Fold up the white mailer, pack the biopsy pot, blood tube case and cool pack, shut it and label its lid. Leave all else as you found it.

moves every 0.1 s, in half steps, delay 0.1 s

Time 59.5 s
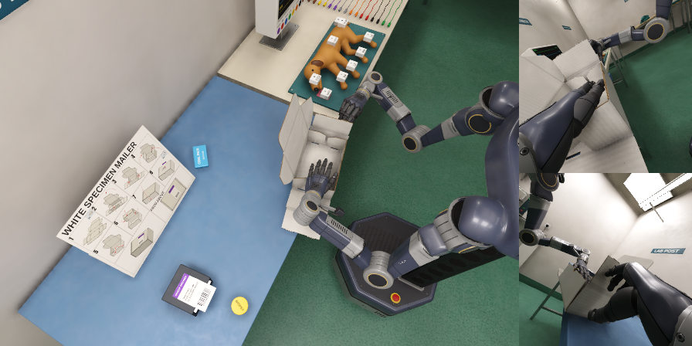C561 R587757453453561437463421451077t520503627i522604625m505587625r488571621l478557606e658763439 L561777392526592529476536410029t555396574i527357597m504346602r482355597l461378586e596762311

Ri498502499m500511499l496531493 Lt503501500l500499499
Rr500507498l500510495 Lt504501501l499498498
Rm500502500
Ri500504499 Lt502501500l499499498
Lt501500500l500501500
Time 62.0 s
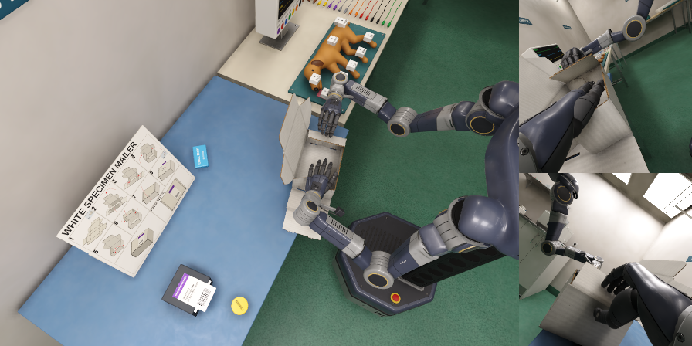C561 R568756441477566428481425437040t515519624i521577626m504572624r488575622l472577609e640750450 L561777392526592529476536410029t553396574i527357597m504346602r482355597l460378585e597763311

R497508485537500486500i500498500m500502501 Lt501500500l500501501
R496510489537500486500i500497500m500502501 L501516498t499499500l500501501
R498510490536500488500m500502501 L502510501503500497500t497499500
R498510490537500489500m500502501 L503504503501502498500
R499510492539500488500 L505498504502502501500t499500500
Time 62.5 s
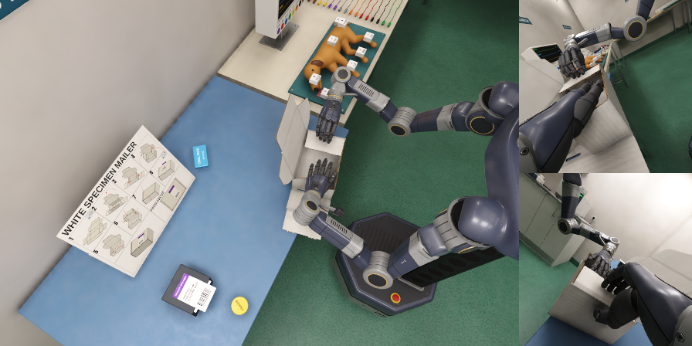C561 R567759439486590458473456414041t515519624i521574626m504575625r488575622l472577609e640749450 L561777392527592529476535410028t551394574i527357597m504346602r482355597l460377585e596762311

R499512492539500488500 L505498504502500501500t501501500
R500516490539500488500 L503498503
R500520490539500488500
R499520492537500486500
R499522492536500488500m500499500 Lt501500501
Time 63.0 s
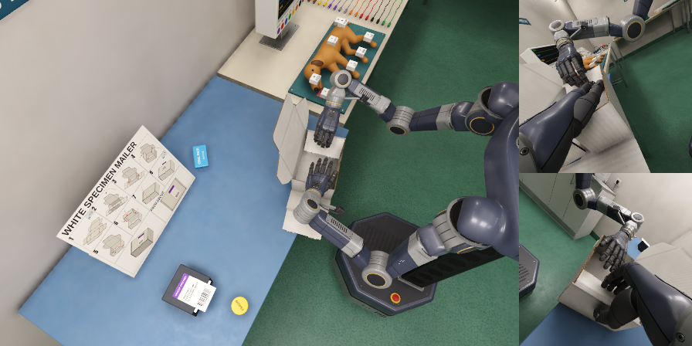C561 R567763438496599489470488405041t515519624i521574626m504576626r488575622l472577609e639748451 L561776393526592529475535410029t551395574i527357597m504346602r482355597l460377585e596762311

R501524493537500489500m500498500 Lt502501501
R501524496537500489500 Lt500500501
R501526496537502489500i500500499
R501520496530500491500
Lt499500500
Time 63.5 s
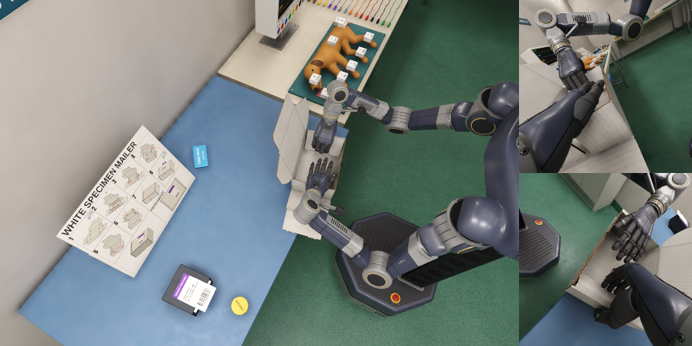C561 R567769438507597523471524407041t515519624i521574625m504575626r488575622l472577609e636746450 L561776392526592529475536410029t552395575i527357597m504346602r482355597l460377585e596762311

Lt498500500
Ri500500501
Rm500499499 Lt498499499
R502502501i500496501r500495500l500496500
R502504504497500500500i500495500
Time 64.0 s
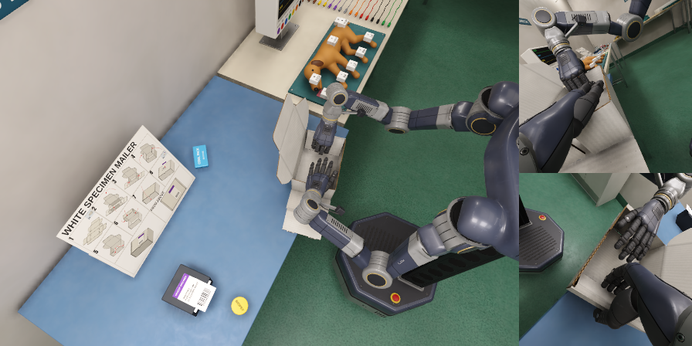C561 R567769438508596526471527408041t515518624i521574626m504575625r488575622l472577609e635746449 L561776393526592529476535410028t550395574i527357597m504346602r482355597l460377585e596762311

R503504505496500502500t501510499i500495499m500497500r500495500l500495500
R505502507496500502500t501509499i500498499m500498500
R504502508493500502500i500497499m500497500r500497500l500497500
R504504508490500502500t500505499i500494499m500497500r500496500l500497500e508500509 Lt499500501
R504504508490502502500t500505499i499493499r500498499l500497500
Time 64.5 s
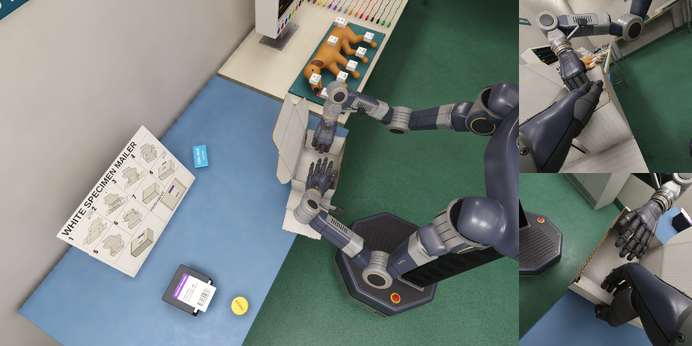C561 R568770440506598520471521407030t516526624i521570625m504571625r488568622l472570609e637746450 L561776392526592529476535410028t549394574i527357597m504346602r482355597l460377585e596762311

R505502507489500504500t500506499i499493499m500497500r500498499
R505502507488500505500t500507499i500494499m500497499r500498499l500498500
R505502509488500505500t500507499i500493499m500497499r499500500l500498500
R504502508486500504500t500507498i500493498m500496499l500497500
R504500508486500504500t500507498i500492498r500500501
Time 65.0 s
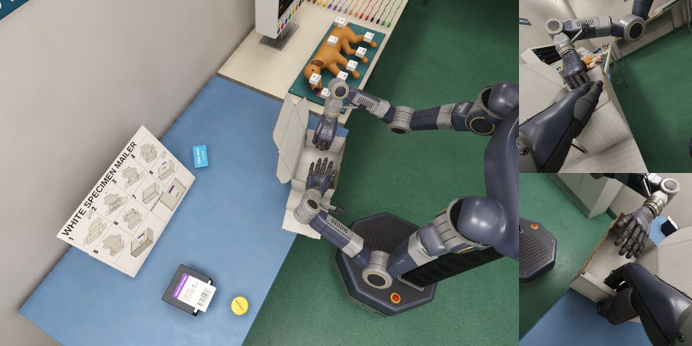C561 R568771441502600508470509405018t515533623i521565625m504567624r487567621l472566609e640748451 L561776393526592529476535410028t549394574i527357597m504346602r482355597l460377585e596762311

R505500507486500504500t500507498i500491498m500496500r501499500l500498500
R503498503485500506500t500507499
R502498501486500504500t500507499i499491498m500497500r500498500l500498500
Rt501510497i499491497m500497499r500499500l500497500
R501498498500500500500t501512496i499490497m500495499r500499500
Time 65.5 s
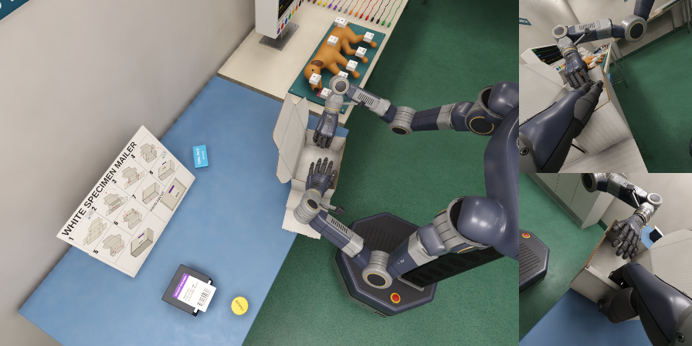C561 R568771442499600497470497405011t515536622i521561624m504563624r488565621l472563609e641749451 L561776393526592529476535410028t549394574i527357597m504346602r482355597l460377585e596762311

Rt501513496i500489497r500498500l501498500
Rt501513495i500489496
Rt502515495i500488496m500495498l500498500
Rt502517494i499487496m500494498r500498499
R504498498t502518494r500498499
R505498497t502520493i499486495m500494498l501498499 Lt500500499
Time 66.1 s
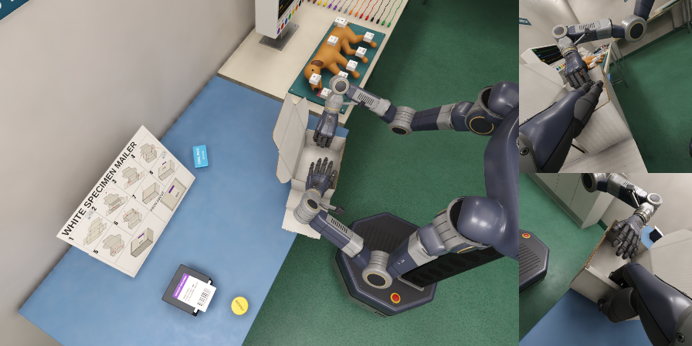C561 R568771442499600498470497405008t515537623i521560625m504561624r488563621l472560610e641749451 L561776393526592529476535410028t549394574i527357597m504346602r482355597l460377585e596762311

Rt502521491i500485494m501493497l501497499
Rt502523491i500484494m501492497r500499500
Rt503523490i500483493l500499500
Rt503524489i499483493m500492497r500499500l500499500
R503500500496500502500t503525489r500499500 Lt500500501
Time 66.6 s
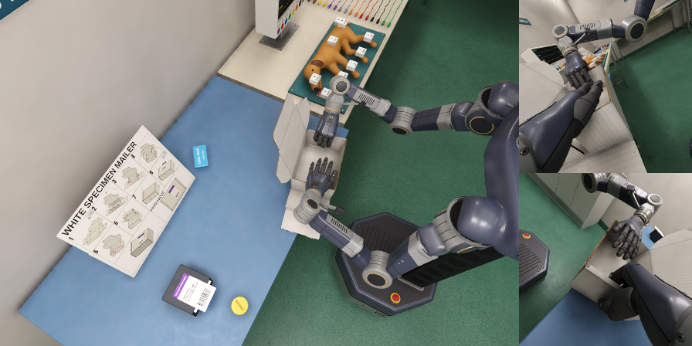C561 R569771442499600498470497405005t515538623i522558625m504559624r488561620l473559609e641749451 L561776393526592529476535410028t549394573i527357597m504346602r482355597l460377585e596762311

R502500501486500504500t502524489i498483493m500492496r500499500l500498500
R502502504479500506500t501520492i499485494m500493497
R502502504475500508500t501517493i499487495 L503502500
R503502503475500508500t501514495m500494498l501497499
R503504503475500508500t501512496i499489496l501496499
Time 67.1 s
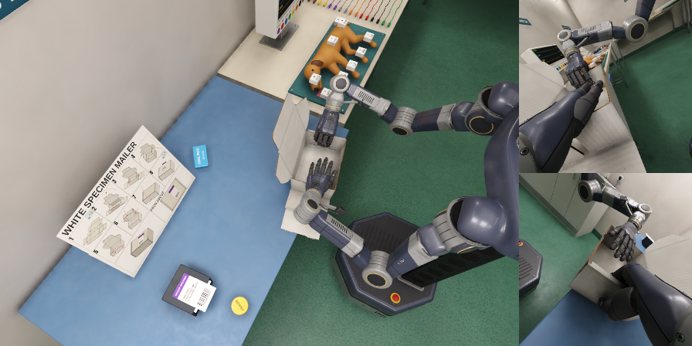C561 R569771442494598481471481406004t515539622i521558625m504559624r488560620l472560610e643750451 L561776393526592529476535410028t549394574i527357597m504346602r482355597l460377585e596762311

R503508503475502508500t501511496
R502514501479502506500i500490497m501496498
R502522501485502503500t501512496i500492497l501497499
R503532503489504501500i500493497m500498498
R503538503t502515495i500494497m500499499l500498500 Lt501500500
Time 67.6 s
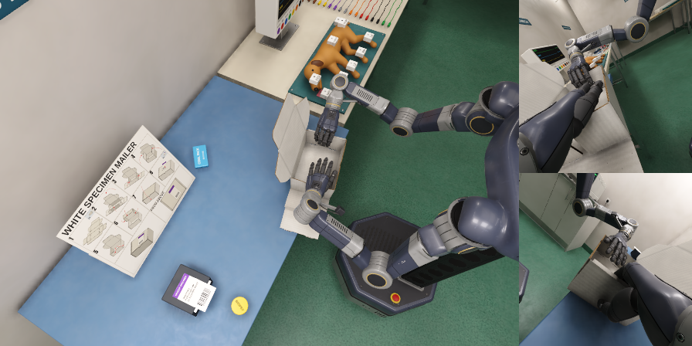C561 R569771442489594467474466410005t515536623i521556625m504557624r488560620l472561609e643750451 L561776392526592529476535410028t548394574i527357597m504346602r482355597l460377585e596762311

Ri500494498r500501501l500498500
Rl501498500
Rt501514496 Lt502501500
Rr500499500 Lt502501500
Lt502501500
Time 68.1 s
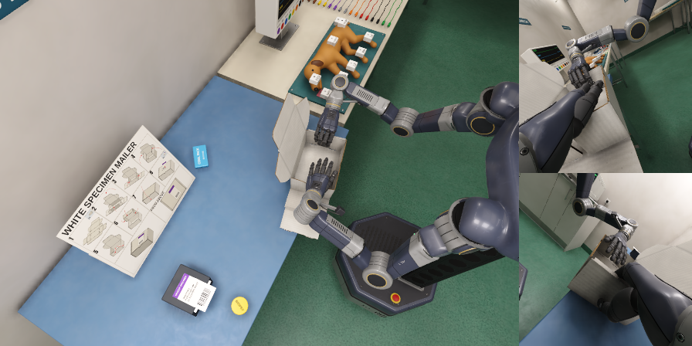C561 R569772442488594467474465410005t516537622i521558624m504557624r488561621l472564610e643751451 L561776392526592529476535410028t550394574i527357597m504346602r482355597l460377585e596762312

R504536501
R504540501
R504544501r500499500l500497499 Lt500499500
R503548500
R503548500 Lt499500500
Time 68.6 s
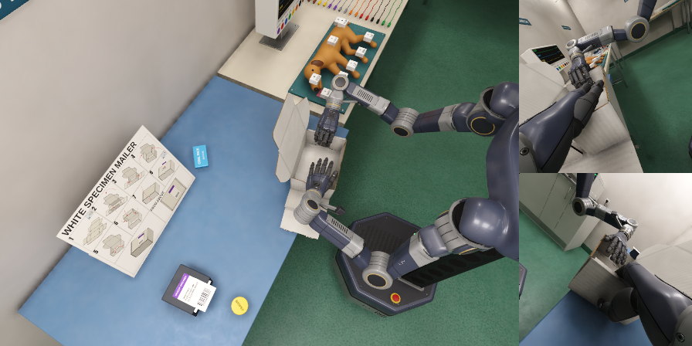C561 R569772442488594467474465410006t516537623i521558624m504557624r488559621l472564609e643751451 L561776392526592529476535410028t551394574i527357597m504346602r482355597l460377585e595762312

R503548500493502496500t501513496r500499500l500499500 Lt500501500
Lt501501500
hold
Lt501500500
Rt501510497i500494498m500499500l501499500
Rt500508498i500495499 Lt499499500
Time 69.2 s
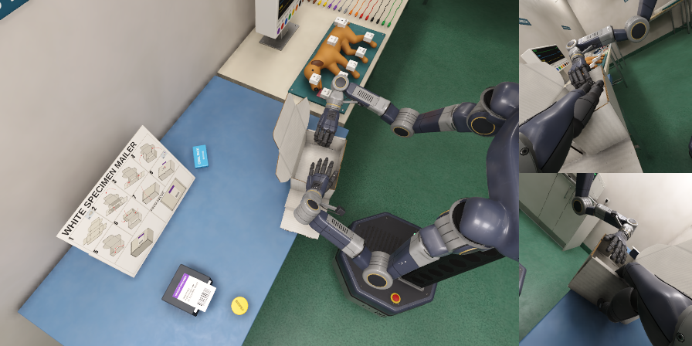C561 R569772442487594467473465410006t516537623i521558624m504557624r488559621l472566609e643751451 L562776392526592529476535410028t551395574i527357597m504346602r482355597l460377585e595762312

R504548501t500506499i500496499m500500501
Rt500505499i499496499l500499500 Lt500501500
R504546501t500505499i499496499 Lt501501500
Rl500499500 Lt503502500
Ri500497500l500499500 Lt501500500
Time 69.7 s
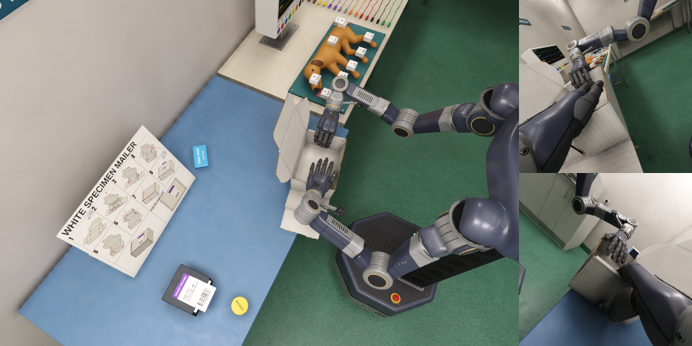C561 R568773442486593467474465410009t516535623i521560625m504558625r488558621l472568609e643751450 L562776392526592529476536410028t550395574i527357597m504346602r482355597l460377585e596762311

Rt500505499m500501500
Rl501499500
Lt498499500
Rl501499500
R506536502t500503500i500497500l500499500 Lt499500500
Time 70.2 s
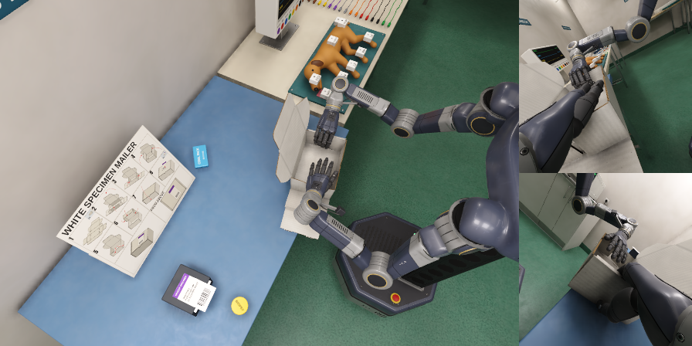C561 R568774441486593467473464410011t515534624i521561626m504559625r488558621l472570609e644751450 L562776392526592529475536410028t550394574i527357597m504346602r482355597l460377585e596762311

R506526502495500496500t500501500i500499500 Lt501501500
R504516501497500497500t500499500i500501500m500501500r500501500l500501500
R504506501497500500500t500498499i500502499m500503500r500503500l500502500 Lt501500500
R503494500501500498500t500498500i500503500m500504500r500504500l500503500 Lt500499500
R503480500509500495500i500502500 Lt498499500
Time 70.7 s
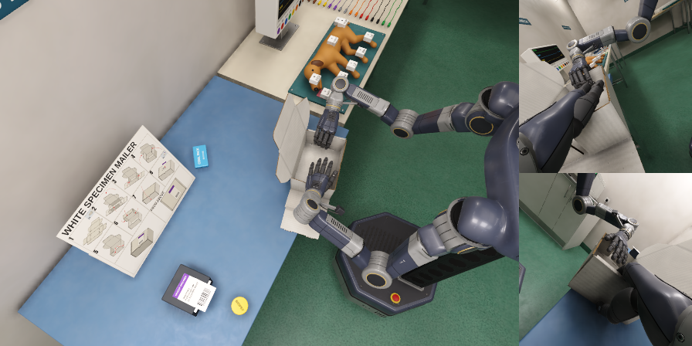C561 R568773442486594468473465410016t515531624i521564626m504560625r488560621l472572609e644752450 L561776393526592529476535410028t551395574i527357597m504346602r482355597l460377585e596762312

R503466497516500493500 Lt500501500
R502458494520502491500m500503500r500503500l500499500 Lt500501500
R502458494522502489500t500499500r500503500l500496500
R502464494520500491500r500503500l500495500 Lt501500500
R501472496516500493500t500498500 Lt501500500
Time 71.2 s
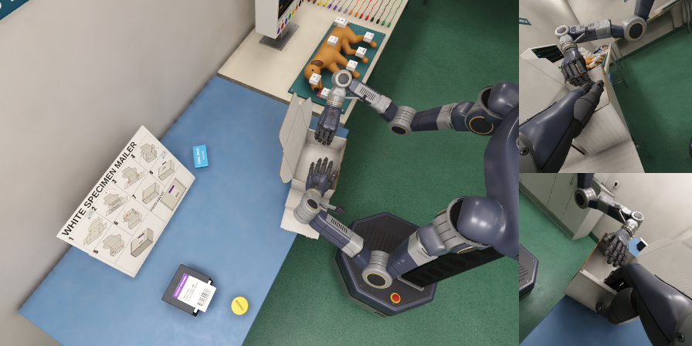C561 R569763441495599487470486406021t515530624i521566626m504565625r488565621l472570609e640748452 L561776393526592529475535410029t551395574i527357597m504346602r482355597l460377585e596762312

R503486497
hold
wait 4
R502500501
hold
hold
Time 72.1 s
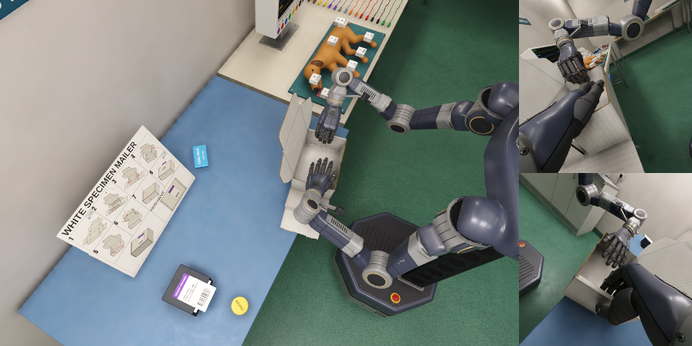C561 R569762441497599490470489405022t515528624i521566626m504565625r488566621l472568609e639747452 L561776393526592529476535410029t551395574i527357597m504346602r482355597l460377585e596762311

hold
Rt500504500i500493499m500496500r500496500l501495500
hold
Rt500504500m500496500r500496500l500495500
Rt500503500i500496500m500496500r500496500l500495500
Rt500503500m500496500r500496500l500495500
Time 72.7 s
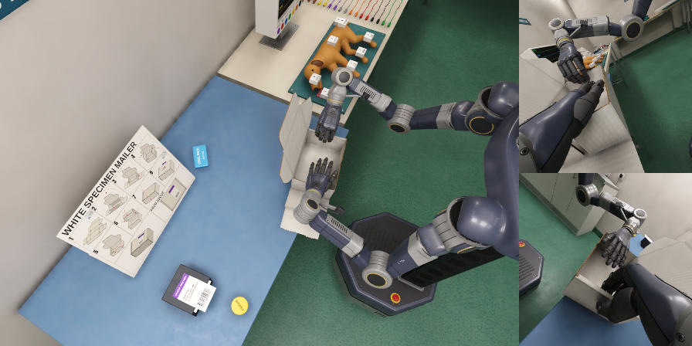C561 R569762441497599490470489405013t515532624i521559625m504561625r488562621l472562609e639747452 L561776393526592529475535410029t551395574i527357597m504346602r482355597l460377585e596762311

Rt500503500i500496500m500496500r500496500l500495500
Rt500504500i500496500m500496500r500496500l500495500
R501504498t500499500i500501500m500496500r500496500l500495500
R501510498t500501500i500499500m499500500r500495500l500499500
R503514500t501515495i499493497m500498498r500495500l501499500
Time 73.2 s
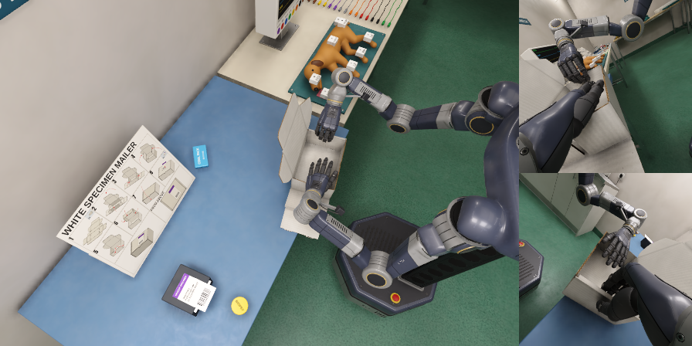C561 R569763441496599490470489405009t515533625i521557625m504556625r488555622l472555609e639747452 L561776392526592529476535410029t551395574i527357597m504346602r482355597l460377585e596762311

R503514500t504532486i499483493m501494496r500497499l501498499
R502512501t506543475i498477488m501489494r501493497l501497499
R501514498r501492496
R501516498t506540477
R501518498i497478489
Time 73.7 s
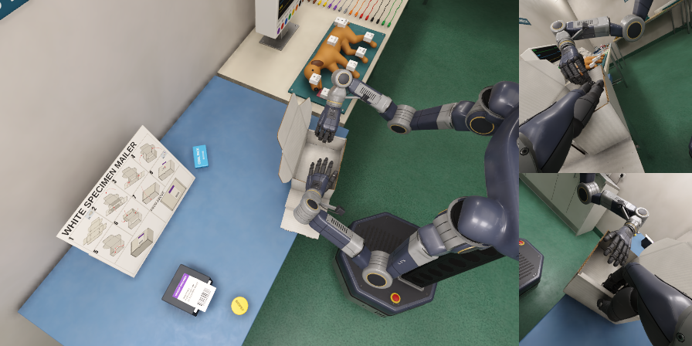C561 R569764441496599490471489405003t515537623i522554625m504555624r487555622l472556609e640748452 L561776392526592529476535410029t551395574i527357597m504346602r482355597l460377585e596762312

Rl501496499
R503520500t506540476r501494497l501497499
hold
hold
R501520498
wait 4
L504496511
L508488519
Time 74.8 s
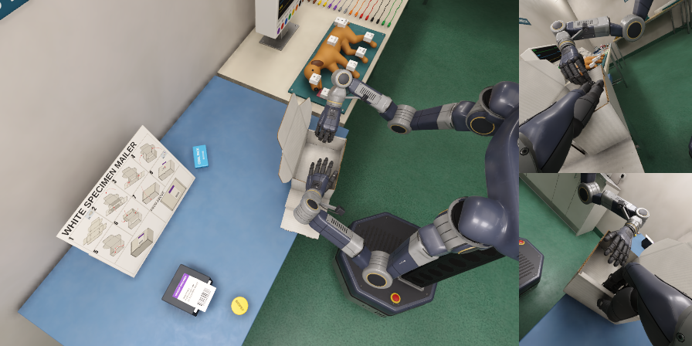C561 R569764441495599490471489405003t516537623i522555625m504555624r487555622l472556609e640748452 L561776392526592529476535410028t551395574i527357597m504346602r482355597l460377585e596762312

L506468515
L503450500502496501500t503501500
L502452466509482505500t504501500
L502466432519468508500
L504484410524460509500
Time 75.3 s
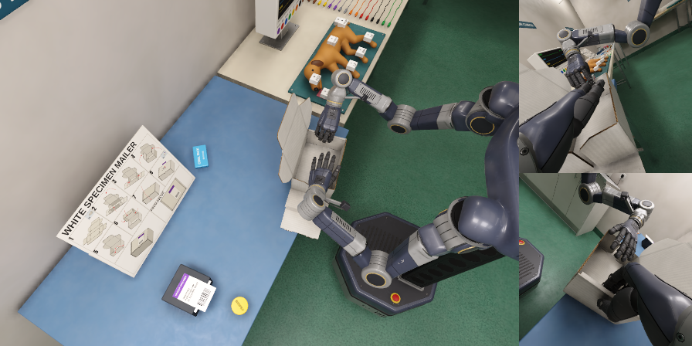C561 R569764442495599490471489405003t516537623i522555625m504555624r487555621l472556609e640748452 L562767392523592533480537409029t554396574i527357597m504346602r482355597l460377585e597763311

L505498403524456512500
L506502401524454512500
L507504403524452512500
L507504403524454512500
L505504403524454512500
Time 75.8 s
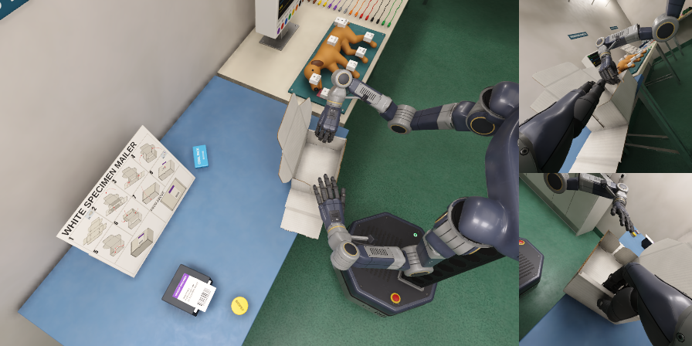C561 R569764441495599490471489405003t516537623i522555625m504555624r487555621l472556609e640748452 L563765367493581558512558420030t555396574i527357597m504346602r482355597l460377585e634770323

L505506403524454512500
L506506407522456511500
L505504421519462508500
L503504443515472507500
L501504470509484505500
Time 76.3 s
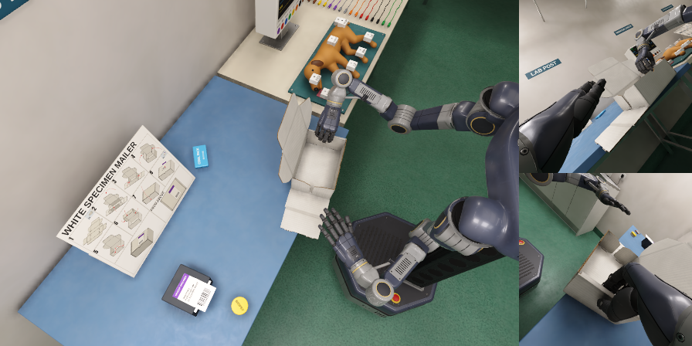C561 R569764442495599490471489405003t516537623i522555625m504555624r487555621l472556609e640748452 L563765342459565564534576445030t555396574i527357597m504346602r482355597l460377585e644766342

L500502490
hold
hold
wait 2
L497500500
hold
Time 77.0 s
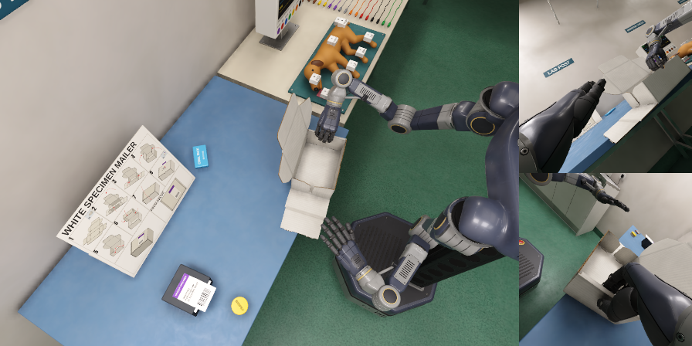C561 R569764442495599490471489405003t516537623i522555625m504555624r487555621l472556609e640748452 L563765338453561563536579451030t555396574i527357597m504346602r482355597l460377585e644766344

hold
hold
Lt500501501i500501502m500502502
Lt500505507i501507508m500521517r501510509l500502502
Lt496512513i502520518m500578521r503552524l502520515
Lt489518517i502525519m501607484r506596501l511565514
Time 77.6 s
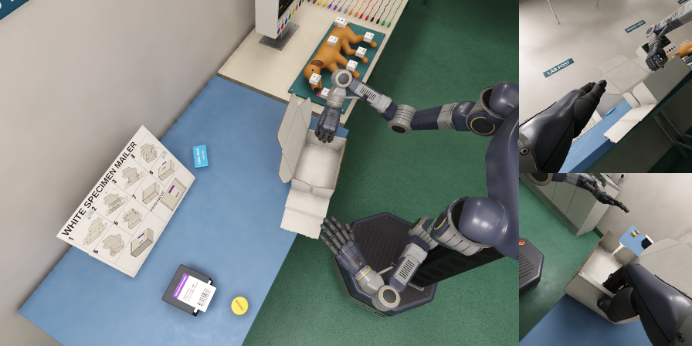C561 R569764442495599490471489405003t516537623i522555625m504555624r487555621l472556609e640748452 L563765338453561563536579451016t554401581i528365606m504376622r484372611l460383590e644766344

Lt478519513m501584445r507592454l517582480
Lt483514509i501510506m501536446r506553442l513560454
Lt489508502i500509504r502512463l509520457
Lm500500493l503501484
Lt499502501m500499495r500499494l501499495
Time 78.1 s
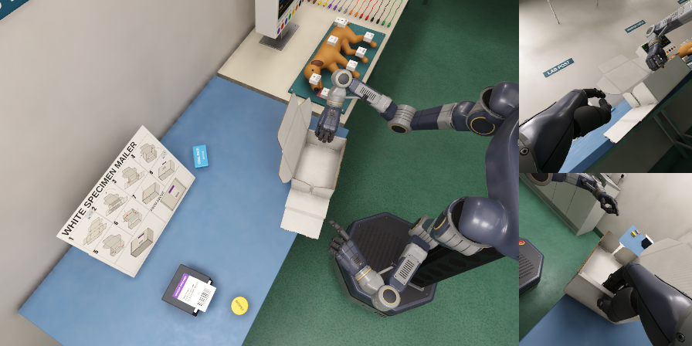C561 R569764442495599490471489405003t516537623i522555625m504555624r487555621l472556609e640748452 L563765338453561563536579451000t532421595i529389621m505460568r490464564l478463557e644766344

L501514496t500501500l500499497
L500536487m500500498
L501560477
L504578470
L501590470
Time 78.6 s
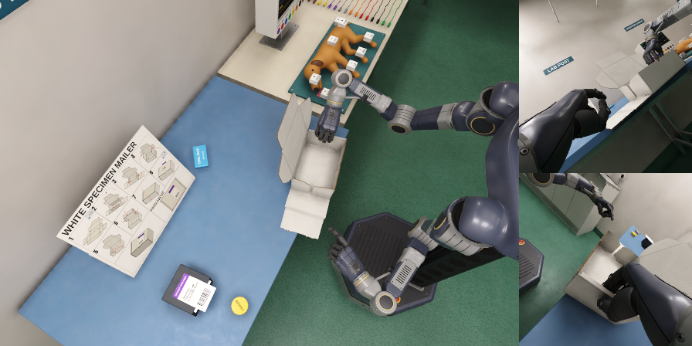C561 R569764442495599490471489405003t516537623i522555625m504555624r487555621l472556609e640748452 L563775334453561564536579451000t532422595i529390621m505460564r491463559l478462554e643766343

L493594474
L490584481
L488566490
L490542497498500499500
L497518500
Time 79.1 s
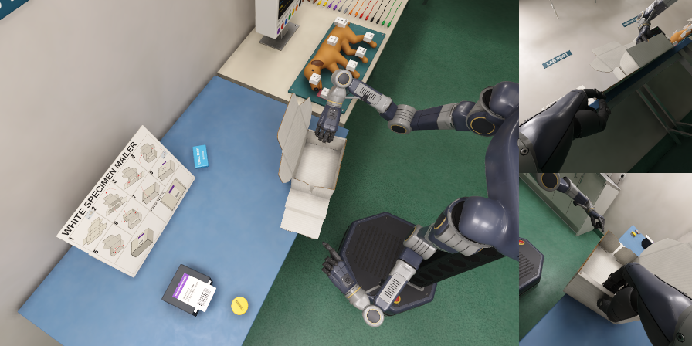C561 R569764441495599490471489405003t516537623i522555625m504555624r487555621l472556609e640748452 L561797329453561564536579451000t532422595i529390621m505460564r491463559l478462554e639769336

L500504500
hold
hold
L482500519
L468500536
L469488534
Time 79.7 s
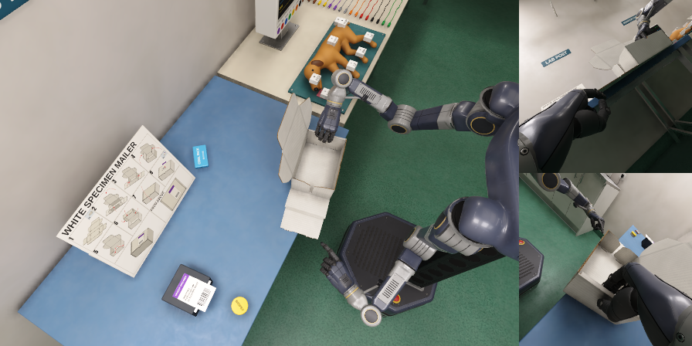C561 R569764441495599490471489405003t516537623i522555625m504555624r487555621l472556609e640748452 L559798330453562563537579451000t532422595i529390621m505460564r491463559l478462554e639769335

L477472522
L485466511
L493466505500502500500
L495466503500508500500
L492466504500512500500
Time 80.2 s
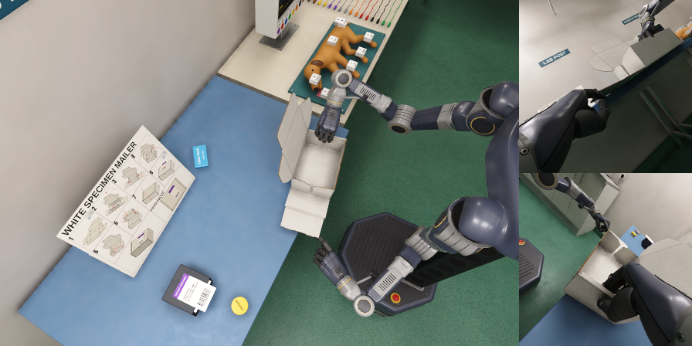C561 R569764441495599490471489405003t516537623i522555625m504555624r487555621l472556609e640748452 L553790336454562564536579450000t532422595i529390621m505460564r491463559l478462554e640769334

L488460505500516500500
L484452510500520500500
L479440519502526501500
L476430529502532501500
L477430541500536500500i500499500
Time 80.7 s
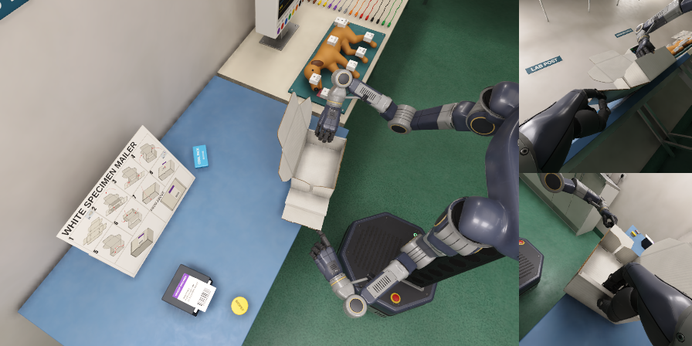C561 R569764442495599490471489405003t516537623i522555625m504555624r487555621l472555609e640748452 L550779339466562571527579445000t532422595i529391621m505460564r491463559l478462554e634770327

L479434550500536500500
L485442560500536500500i500498500e449494448
L493452569500536500500e450490454
L496462574501534498500i500498499
L498470578503534500500i500497499
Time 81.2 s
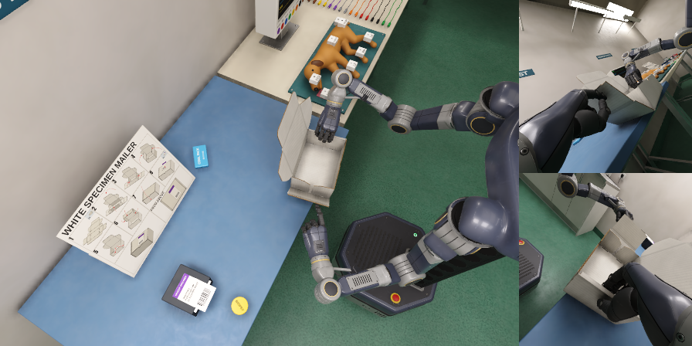C561 R569764442495599490471489405003t516537623i522555625m504555624r487555621l472555609e640748452 L546762354492562578506578438000t532422595i529391622m505460564r491463559l478462554e620769312

L499480571502530501500
L500488560500524500500
L501496534500512500500i500497499
L500498510
hold
